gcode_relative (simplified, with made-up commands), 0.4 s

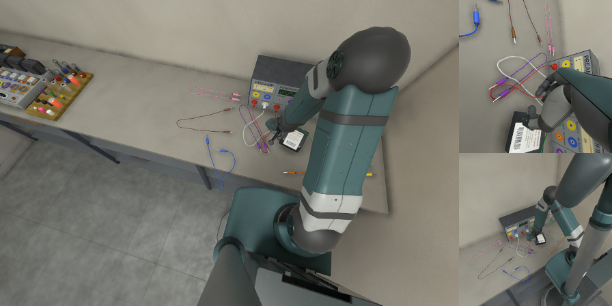R 477 87 1012, 4 -37 -93, 71 66 -23, 14, tips 17 27 107, 17 67 108, 7 44 74. Base. Camera -2 189 1756, 40 11 -91, 26 -96 0

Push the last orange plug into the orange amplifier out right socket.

G91 G1 X-30.5 Y-43.5 Z-28.5 A5.2 B-0.9 C-15.0 S13.6
